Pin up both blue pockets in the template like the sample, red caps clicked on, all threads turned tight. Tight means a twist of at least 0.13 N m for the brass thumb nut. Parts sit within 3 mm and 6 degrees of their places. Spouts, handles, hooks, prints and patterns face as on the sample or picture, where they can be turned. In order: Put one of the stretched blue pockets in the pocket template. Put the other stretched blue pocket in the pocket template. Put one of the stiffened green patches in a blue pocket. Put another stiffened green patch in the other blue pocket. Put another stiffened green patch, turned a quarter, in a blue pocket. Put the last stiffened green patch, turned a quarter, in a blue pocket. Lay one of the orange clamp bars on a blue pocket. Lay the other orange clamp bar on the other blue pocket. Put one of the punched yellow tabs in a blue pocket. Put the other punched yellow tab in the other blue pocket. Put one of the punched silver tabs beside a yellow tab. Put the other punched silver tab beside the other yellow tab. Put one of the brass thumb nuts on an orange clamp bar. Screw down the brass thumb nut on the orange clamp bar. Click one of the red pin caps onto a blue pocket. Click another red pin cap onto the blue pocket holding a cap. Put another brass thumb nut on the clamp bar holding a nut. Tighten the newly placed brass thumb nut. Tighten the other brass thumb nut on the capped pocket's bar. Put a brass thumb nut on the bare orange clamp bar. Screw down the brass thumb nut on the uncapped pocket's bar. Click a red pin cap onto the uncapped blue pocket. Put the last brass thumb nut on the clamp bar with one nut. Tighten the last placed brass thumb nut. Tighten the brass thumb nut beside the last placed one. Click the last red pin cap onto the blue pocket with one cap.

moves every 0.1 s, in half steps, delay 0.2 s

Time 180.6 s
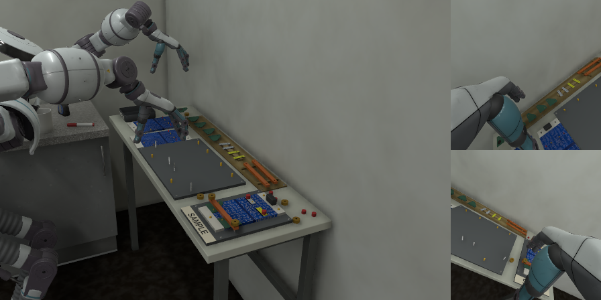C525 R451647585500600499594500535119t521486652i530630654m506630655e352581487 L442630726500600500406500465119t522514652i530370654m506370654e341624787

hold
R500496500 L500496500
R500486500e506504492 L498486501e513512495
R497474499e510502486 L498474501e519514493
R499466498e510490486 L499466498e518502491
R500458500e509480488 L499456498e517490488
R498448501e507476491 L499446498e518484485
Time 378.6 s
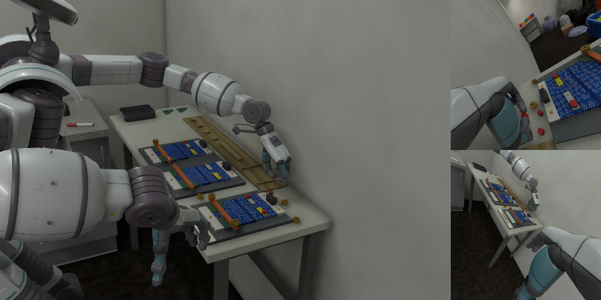C525 R479659447500600500550500587119t521486652i530630654m506630655e371576379 L547695605510599504438503579003t524460633i527428635m509445583e431616674

L428502572499502503500e427496558
L428502572e427500551
L429502570e424500548
L430502571e423496546
L430502571e422498542
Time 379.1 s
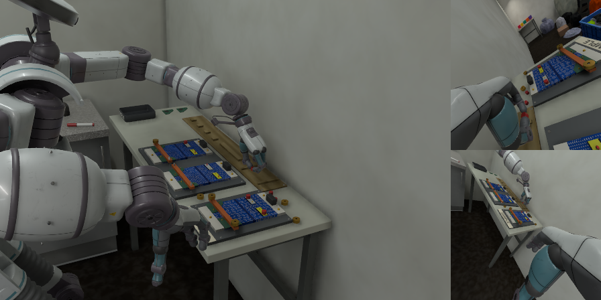C525 R479659447500600500550500587119t521486652i530630654m506630655e370576379 L527695624509599504439503579003t524460633i527428635m509445583e411616690

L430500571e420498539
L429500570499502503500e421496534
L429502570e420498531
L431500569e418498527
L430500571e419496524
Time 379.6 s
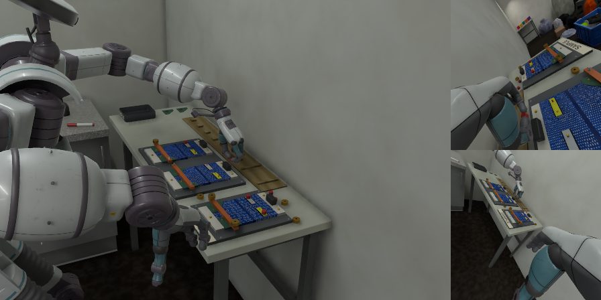C525 R479659447500600500550500587119t521486652i530630654m506630655e370576379 L508695642509600503439503580003t524460633i527428635m509445583e389615701

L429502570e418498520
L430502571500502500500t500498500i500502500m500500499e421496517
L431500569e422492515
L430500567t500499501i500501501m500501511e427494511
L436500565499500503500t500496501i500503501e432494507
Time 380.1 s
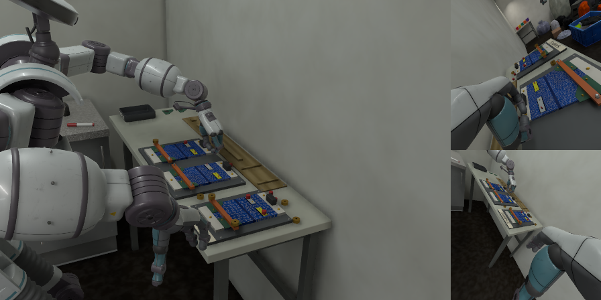C525 R479659447500600500550500587119t521486652i530630654m506630655e370576379 L489695661509600503440503580000t524457632i527431634m509445582e366614707

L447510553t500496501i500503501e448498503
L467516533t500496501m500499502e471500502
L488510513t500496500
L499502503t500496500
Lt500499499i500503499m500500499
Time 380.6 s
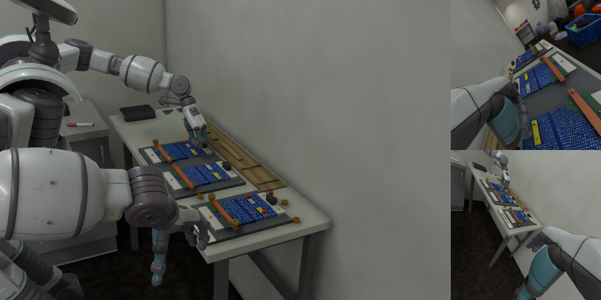C525 R479659447500600500550500587119t521486652i530630654m506630655e371576379 L473697675509600502441503580000t524453633i528434636m509446593e350613709

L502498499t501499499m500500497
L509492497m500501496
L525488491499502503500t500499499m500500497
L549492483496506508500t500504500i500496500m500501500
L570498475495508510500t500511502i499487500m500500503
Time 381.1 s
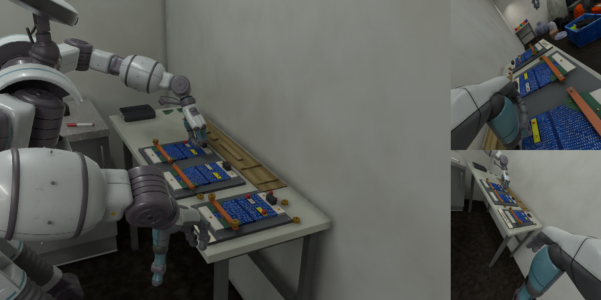C525 R479659447500600500550500587119t521486652i530630654m506630655e371576379 L474696675508600502440503580000t524452633i528435636m509446590e351613709

L582500469495510510500t500513501i498483500
L584500468493510511500t500511500m500499503e605508478
L579500472494508513500t500505499
L572500475495508510500t500502499
L558508477496508508500
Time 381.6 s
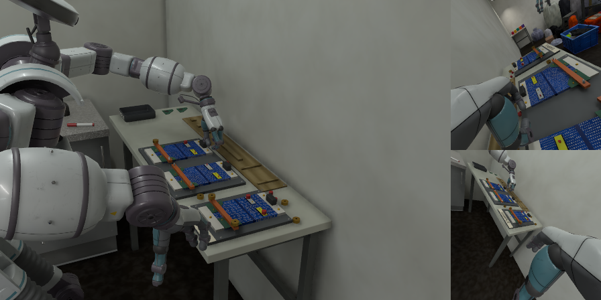C525 R479659447500600500550500587119t521486652i530630654m506630655e371576379 L491696669500600497446503584011t524464634i526419636m509446592e374616706

L541520483498504505500
L526532491
L515540495e521516488
L508536497e514510493
L502528499
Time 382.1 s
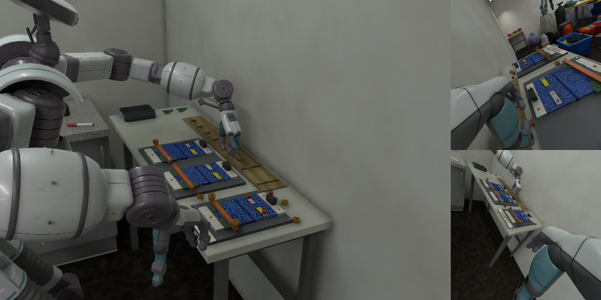C525 R479659447500600500550500587119t521486652i530630654m506630655e371576379 L505700664492599493451502587014t524466633i526417636m509446593e393620699

L501514502
hold
L500500500
hold
hold
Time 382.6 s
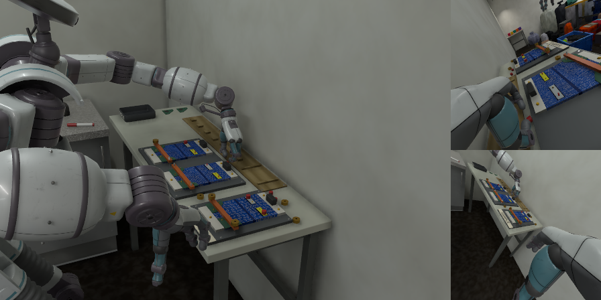C525 R479659447500600500550500587119t521486652i530630654m506630655e370576379 L506706664493600494450502587014t524466633i526417636m509446593e395622698

L500508500501502502500
L499518498
L499522498
L500518500
L500512500
L500510500
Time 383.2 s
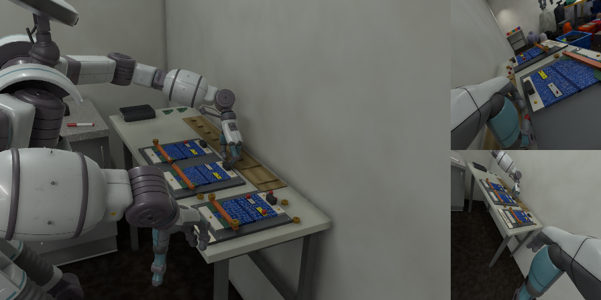C525 R479659447500600500550500587119t521486652i530630654m506630655e370576379 L506709664492599494451501587014t524466633i526417636m509446593e395624697

L500506500
hold
Lt500499500i500502499
Lt500495500i501506499
Li501505500
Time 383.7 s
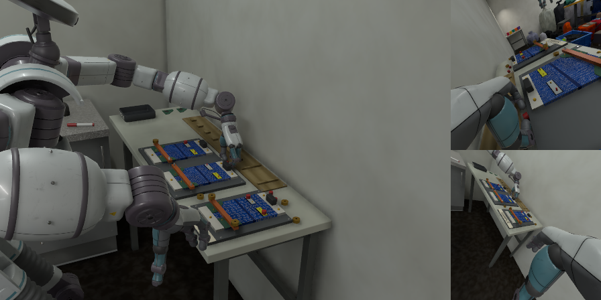C525 R479659447500600500550500587119t521486652i530630654m506630655e370576379 L506711664492600494451501587014t524466633i526418636m509446593e396625697

Li500505500
Li500505500
Lt500499500i500505500
Lt500498500i500505500
Lt500497500i500505500
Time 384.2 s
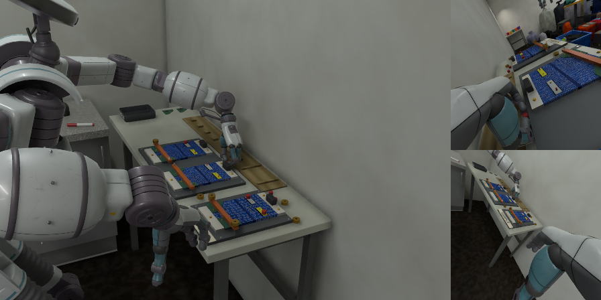C525 R479659447500600500550500587119t521486652i530630654m506630655e370576379 L506711664492599494451501587005t524461633i527426635m509446593e396625697

Lt500496500i500505500
Lt500499499i500501499
Lt501498499i501502498m500500497
Lm500501496
Lm500501496
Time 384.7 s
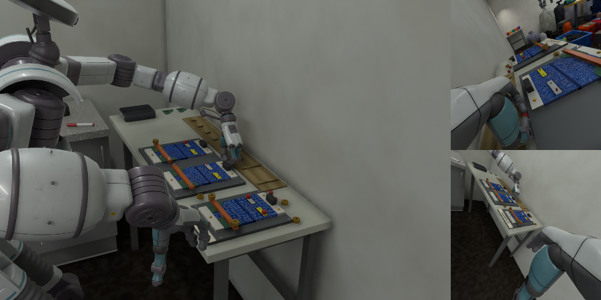C525 R479659447500600500550500587119t521486652i530630654m506630655e370576379 L506711664492600494451501587002t524459633i527429636m509446593e396625697

Lm500500496
hold
Lm500499497
hold
hold
L500480500
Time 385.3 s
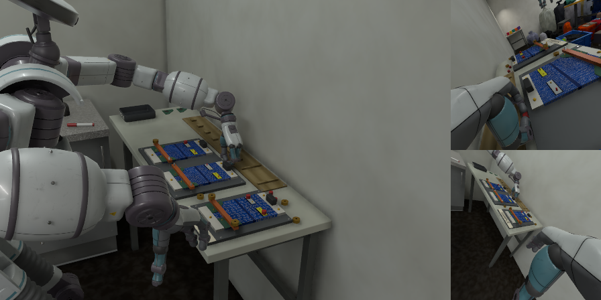C525 R479659447500600500550500587119t521486652i530630654m506630655e370576379 L506711664492599494451501587002t524459633i528429635m509445586e396625697

L498458501
L492440503e486466514
L485436505e478462516
L472442512501500496500
L460460514504500492500
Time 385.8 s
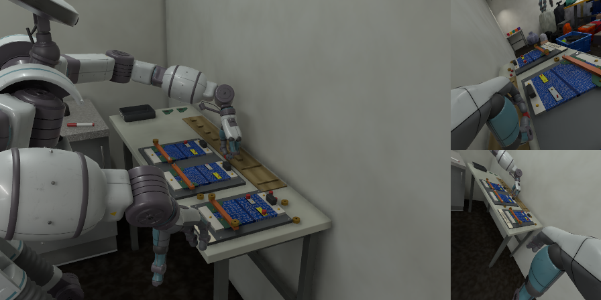C525 R479659447500600500550500587119t521486652i530630654m506630655e370576379 L505702664492600494451501587001t524459633i528429635m509445585e394621698

L459480515509500482500
L464490511513502472500
L459498510517502469500t500498499
L453500512516502467500e406488523
L446502515516502467500
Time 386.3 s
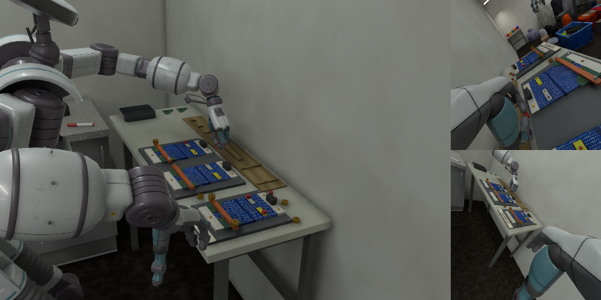C525 R479659447500600500550500587119t521486652i530630654m506630655e371576379 L496694667508600503452502588001t524459633i528429635m509445585e378616705

L439502519516502467500
L435504521516502467500
L435502521516502467500
L436504518516502467500
L437504520518502466500
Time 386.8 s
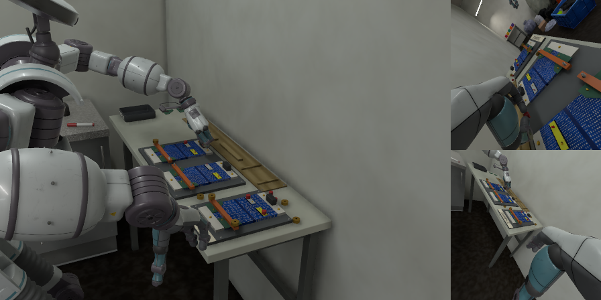C525 R479659447500600500550500587119t521486652i530630654m506630655e370576379 L481694672538591518454502589001t524459633i528429635m509445585e350614709

L437506520518502466500
L439506519516502467500
L450506515515502469500
L462508511513502472500
L470516511510502480500
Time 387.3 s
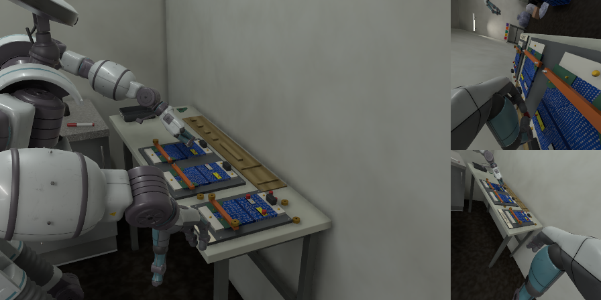C525 R479659447500600500550500587119t521486652i530630654m506630655e370576379 L466694678564571530456501590001t524459633i528429635m509445585e323611707

L472526512505500490500
L483534506
L492534501
L498522501
hold
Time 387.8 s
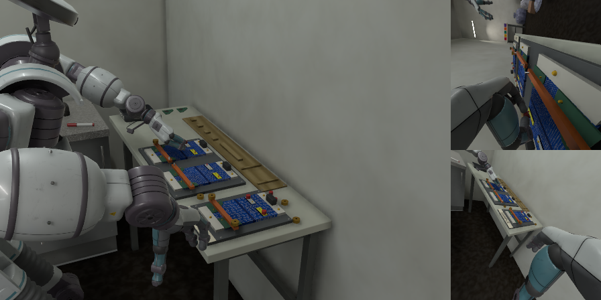C525 R479659447500600500550500587119t521486652i530630654m506630655e371576379 L459699680572561534457501590001t524459633i528429635m509445585e313612704

hold
hold
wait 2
L501502497
hold
L502500499
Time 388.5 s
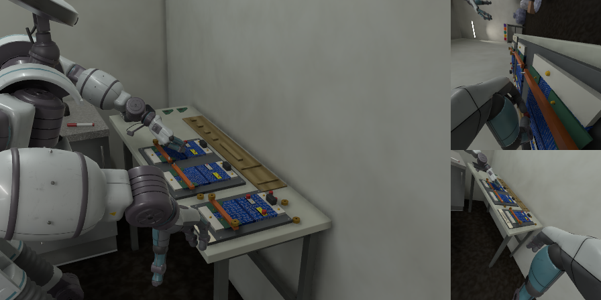C525 R479659447500600500550500587119t521486652i530630654m506630655e371576379 L459701680572561534457501590001t524459633i528429635m509445585e313613704

hold
hold
hold
L500504500
L500506500
L499508498
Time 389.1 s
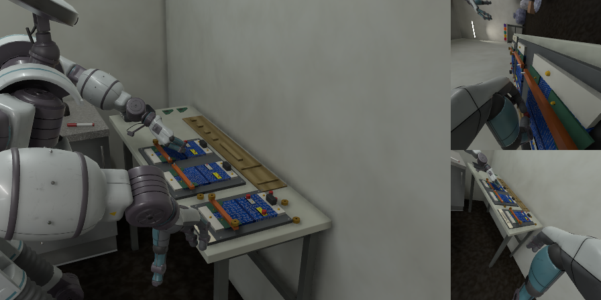C525 R479659447500600500550500587119t521486652i530630654m506630655e371576379 L460701680572561534457501590001t524459633i528429635m509445585e314614704

L499508498i500502500
L500506500t500499500i500501500
Lt500501500i500499500
hold
Lt500502500i500499500
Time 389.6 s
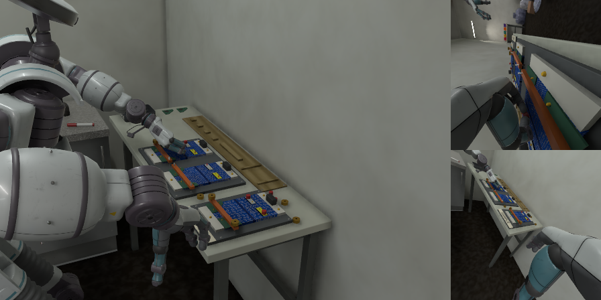C525 R479659447500600500550500587119t521486652i530630654m506630655e371576379 L460703680572561534457501590001t524459633i527429636m509445585e314615704

Li500498500
Lt500503500i499497500
Lt500501500i499496500m500500504
Lt500499500m500500506
Lm500500506
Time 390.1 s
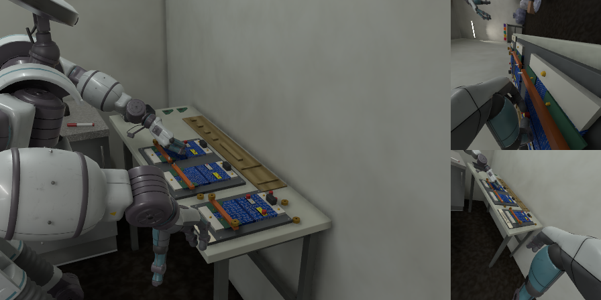C525 R479659447500600500550500587119t521486652i530630654m506630655e371576379 L460703680572561534457501590006t524462633i527426635m509445585e314615704

Lt500500501i499498500
Lt500504500i499495500
Li499495500m500500501
hold
hold
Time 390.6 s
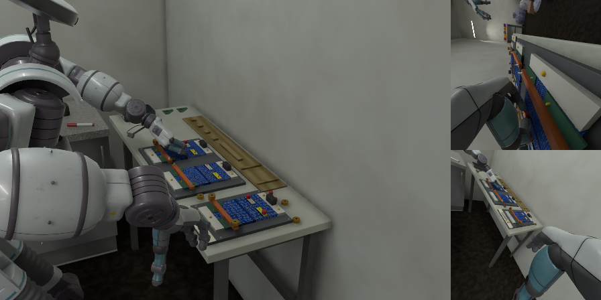C525 R479659447500600500550500587119t521486652i530630654m506630655e371576379 L460703680572561534457501590009t524463633i526421635m509445592e314615704

hold
L500498500
L500486500
L500474500e494480502
L500474500499500503500e499478503
L500480500496500508500e503480503
L500488500489498517500
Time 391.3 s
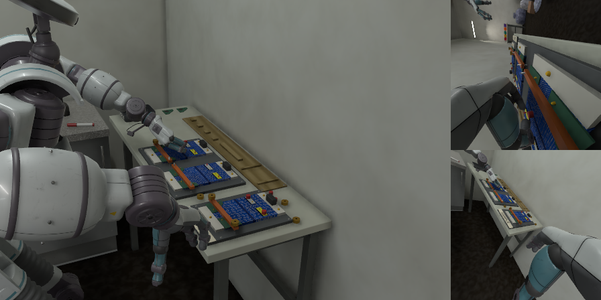C525 R479659447500600500550500587119t521486652i530630654m506630655e370576379 L459700680572561534457501590012t524465633i526419636m509446593e314613704

L503494501485496524500
L503498503483494529500
L503498503482492532500
L503498501482494532500
L503498501482494532500
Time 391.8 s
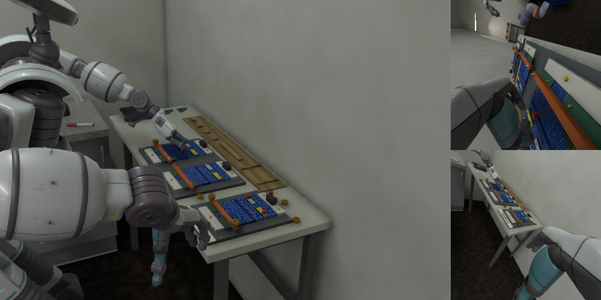C525 R479659447500600500550500587119t521486652i530630654m506630655e371576379 L459698680560575529454503589012t524465633i526419636m509446593e317610705

L503502501482494532500
L503502503482492532500
L504502501479494531500
L504502501479494531500
L504504501482494532500e547500507
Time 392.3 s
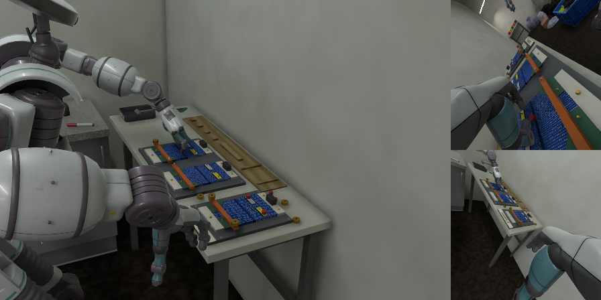C525 R479659447500600500550500587119t521486652i530630654m506630655e371576379 L458699680534593517447504585012t524465633i526419636m509446593e326611707

L503502503483494529500
L503500503485494524500
L503502501490496520500
L501506502494498513500
L500510500
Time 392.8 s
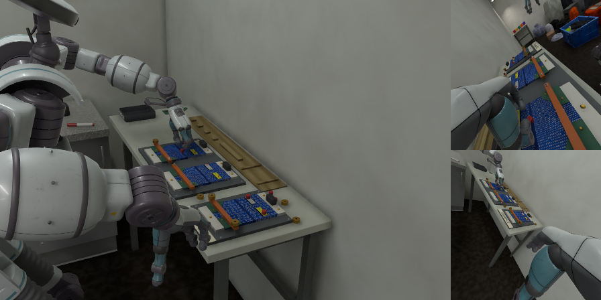C525 R479659447500600500550500587119t521486652i530630654m506630655e371576379 L458700679508600501442504581012t524465633i526419636m509446593e337612709

L498508501
hold
hold
hold
L503514501t500499500i500502499
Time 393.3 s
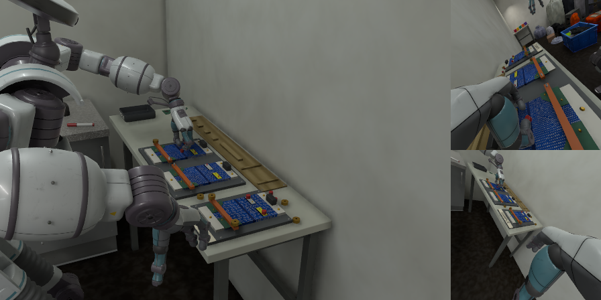C525 R479659447500600500550500587119t521486652i530630654m506630655e370576379 L458701680502600498441503580012t524465633i526419636m509446593e340613709

L503524501t501497499i501503498m500500497
L503526501t500499500i500501500m499500500
L501516502m500500501
L500508500m500500502
hold
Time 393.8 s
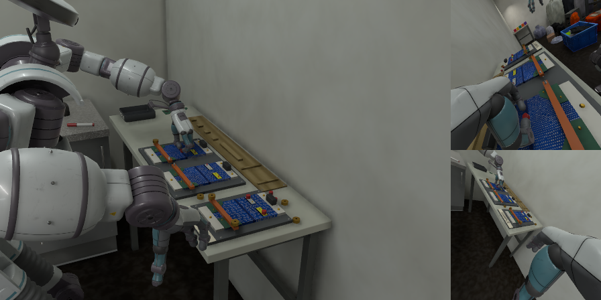C525 R479659447500600500550500587119t521486652i530630654m506630655e370576379 L458705680502600498441503581009t524463632i526421634m509445591e341614709

Lt500499500i500502500
Lt500496500i501505500
hold
Lt500496500i501505500
Li500505500
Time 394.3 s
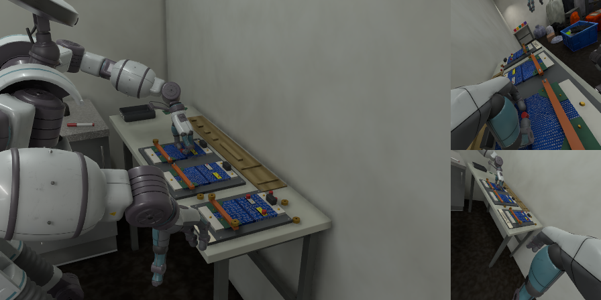C525 R479659447500600500550500587119t521486652i530630654m506630655e370576379 L458706680502600498441503581008t524462633i526422635m509446593e341615709

Lt500498500i500505500
Lt500501499i500501499
L500502500t500499499i500502498m500500496
Li500501498
Lt501496499i501503499m500500496
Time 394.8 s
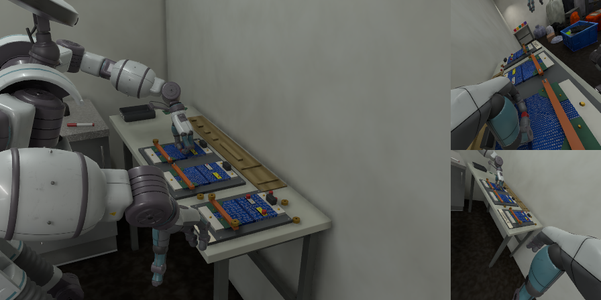C525 R479659447500600500550500587119t521486652i530630654m506630655e370576379 L458706680502600498441503581003t524460633i527427636m509446593e341615709

Lm500500496
Lm500500496
Li500503499m500500496
Lm500500496
hold
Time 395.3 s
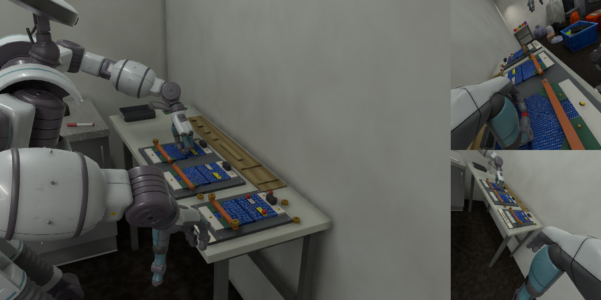C525 R479659447500600500550500587119t521486652i530630654m506630655e370576379 L458706680502600498441503581002t524459633i527427635m509445586e341615709

L500498500
L500484500
L504470499
L526464495e520488502
L549470489e543492502
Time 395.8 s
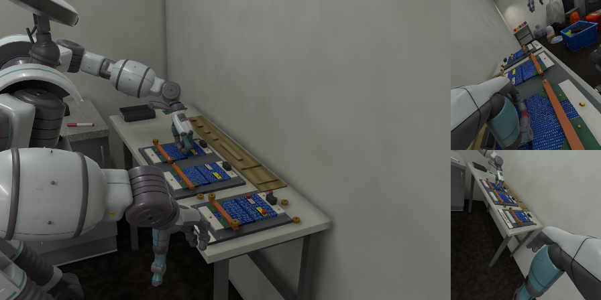C525 R479659447500600500550500587119t521486652i530630654m506630655e370576379 L458705680502600498441503581002t524459633i527428635m509445582e341614709

L565482486
L560500485501500502500
L539512490
L516522497
L502516499
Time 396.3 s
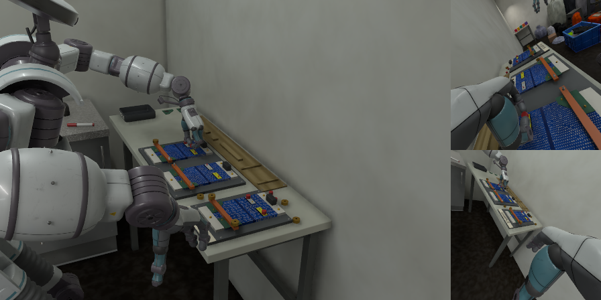C525 R479659447500600500550500587119t521486652i530630654m506630655e371576379 L470699677502600498441502581002t524459633i527428635m509445582e351614709

hold
L498500501
hold
hold
L500500500503500501500
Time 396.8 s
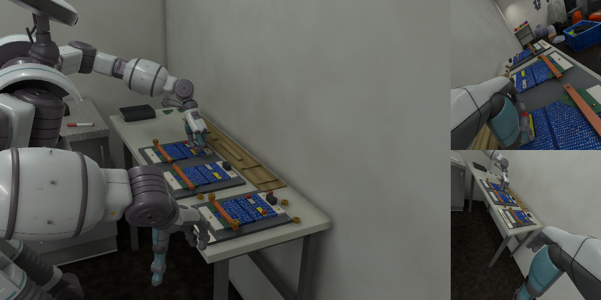C525 R479659447500600500550500587119t521486652i530630654m506630655e370576379 L472702677502600498441502581002t524459633i527428635m509445582e354615709

L500502500505500502500
L500502500505500502500
L500502500505500502500
L500502500
L500506500
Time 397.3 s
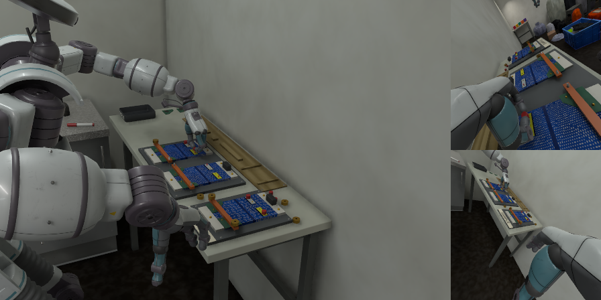C525 R479659447500600500550500587119t521486652i530630654m506630655e370576379 L472702677500600501441500581002t524459633i527428635m509445582e354615709

L500508500
L500508500
L500508500
L500510500
hold
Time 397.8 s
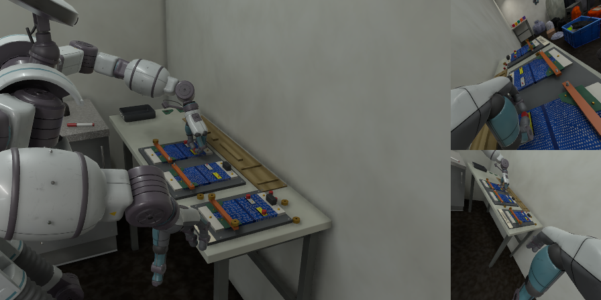C525 R479659447500600500550500587119t521486652i530630654m506630655e371576379 L472704677500600502441498581002t524459633i527428635m509445582e355615709

L500502500
hold
L500502500
Lt500495498i501505498
Lt501489495i502510495m500500501
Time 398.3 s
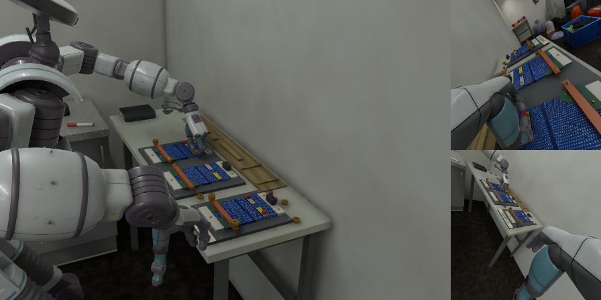C525 R479659447500600500550500587119t521486652i530630654m506630655e371576379 L472705677500600502441498581002t524459633i527428635m509445582e355616708

L500502500t502482491i503516491
L500506500t503481491i504518490m500499498
L500512500t503481491i504519489
L500518500m500499497
L500524500e506502500
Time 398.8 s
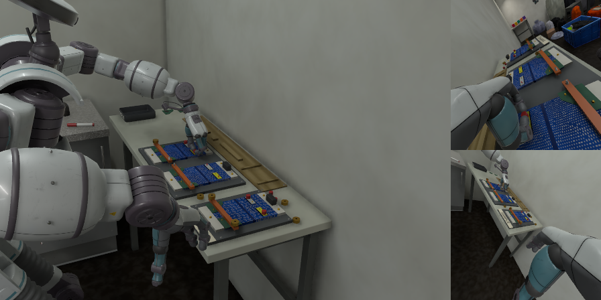C525 R479659447500600500550500587119t521486652i530630654m506630655e371576379 L472705677500600502441498581001t524458632i527428635m509445582e355616708

L500530500
L498534501
L498534501
L496536501
hold
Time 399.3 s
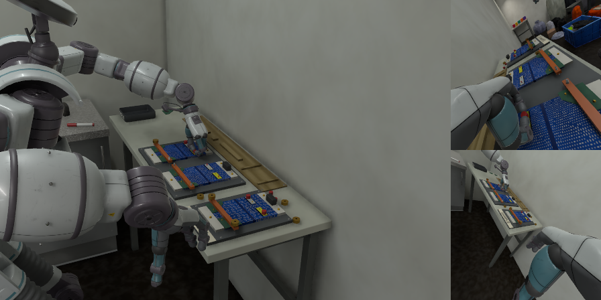C525 R479659447500600500550500587119t521486652i530630654m506630655e371576379 L473706677501600502440499580002t524459632i527429633m509444579e356616708

L497534503
L497526503
L496514501
L498506501
L498498501
L498498501
hold
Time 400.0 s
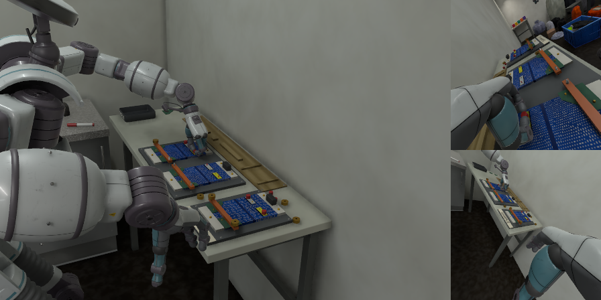C525 R479659447500600500550500587119t521486652i530630654m506630655e370576379 L473706677500600502441498580002t524459632i527429634m509444579e356616708

L500500500
hold
Lt502485494i503515492m500500499
Lt501495498i501505498
Lt500501500i500499500m500500501
Lm500500501
Lt500501500
Li500499500
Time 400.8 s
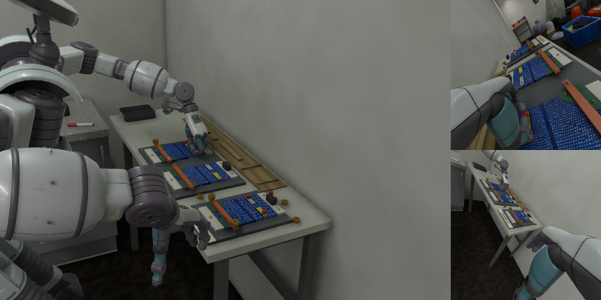C525 R479659447500600500550500587119t521486652i530630654m506630655e370576379 L472705677500600502441498580003t524459633i527428635m509444579e355616709

Lt500503500i499497500
Lt500504500i499496500
Lt500504499
Lt500501500i499497500m500501504
Lt500499501i500498500m500500507
L499492503495500498500m500500507
